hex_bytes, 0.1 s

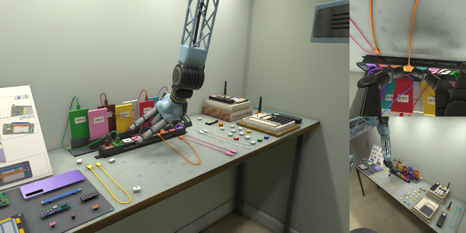R -49 344 961, -34 82 47, -78 4 -62, 18, tips 0 -22 166, 30 126 156, 0 19 169, -30 129 153. Base. Camera 1231, 0 29 96, 100 0 0

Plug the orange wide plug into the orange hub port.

82A8058267C06F97FEDEE800800800800800800800800800800800800800800800
